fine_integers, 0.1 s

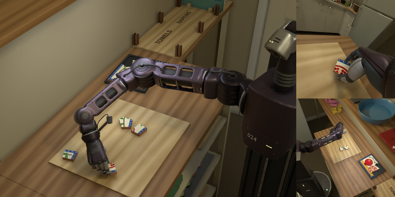R 431 -392 41, -24 17 -96, 57 82 0, 27, tips 13 12 104, 12 66 105, 6 37 56, -8 33 51, -17 33 46. Base. Camera 1084 434 1138, -57 -55 -60, -70 72 1
43052,-39161,4079,-8599,-27207,-1285,2686,1262,1192,10430,1230,6619,10533,565,3656,5567,-815,3323,5117,-1747,3312,4594,0,0,0

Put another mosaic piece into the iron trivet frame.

42274,-39791,5647,-9616,-26882,-1455,1212,1353,2490,10229,1354,5450,10396,564,3653,5450,-820,3331,5007,-1734,3310,4427,-9,-3,0
